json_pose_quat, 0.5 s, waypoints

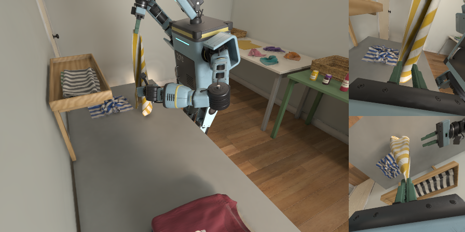R 374 -32 1361, 30 -1 -95, 27 96 7, 2. L 404 109 1084, -7 -95 -30, -100 7 1, 25. Base. Camera 715 1145 1611, -36 -75 -56, -90 44 0
{"right": {"position": [0.374, -0.032, 1.361], "rotation": [0.153, 0.138, 0.978, 0.015], "gripper": 0.002}, "left": {"position": [0.404, 0.109, 1.084], "rotation": [0.434, 0.552, -0.589, 0.399], "gripper": 0.025}, "base": [0.000, 0.000, 0.000]}

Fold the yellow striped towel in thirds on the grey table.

{"right": {"position": [0.379, -0.032, 1.363], "rotation": [0.150, 0.322, 0.934, 0.044], "gripper": 0.000}, "left": {"position": [0.398, 0.112, 1.084], "rotation": [0.426, 0.565, -0.577, 0.408]}}
